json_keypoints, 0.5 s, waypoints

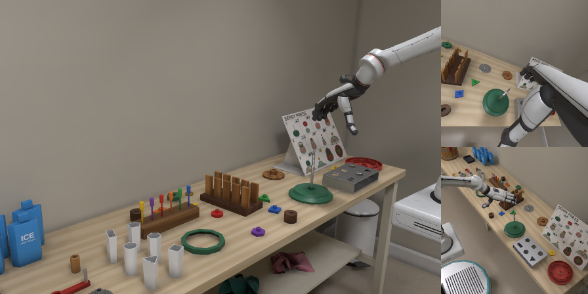R 536 17 318, 2 6 -100, 96 -27 1, 136, tips 21 -45 154, 30 179 154, 5 179 155, -18 180 149, -43 174 121. Base. Camera -436 1401 734, 73 -62 -29, -64 -77 2
{"arm": {"points": [533.6, 9.7, 438.1, 461.0, 37.6, 317.9, 611.6, -4.2, 318.8], "thumb": [20.5, -45.1, 153.9], "index": [29.9, 178.8, 153.9], "middle": [5.5, 178.9, 154.9], "ring": [-17.8, 179.7, 149.3], "little": [-42.6, 174.4, 121.5]}, "base": [0.0, 0.0, 0.000]}

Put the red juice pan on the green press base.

{"arm": {"points": [611.4, -175.4, 418.6, 546.8, -134.7, 297.5, 689.5, -198.4, 300.8], "thumb": [21.0, -46.0, 152.9], "index": [29.9, 178.3, 153.8], "middle": [5.5, 178.4, 154.9], "ring": [-17.9, 180.4, 149.5], "little": [-42.2, 174.5, 121.3]}}
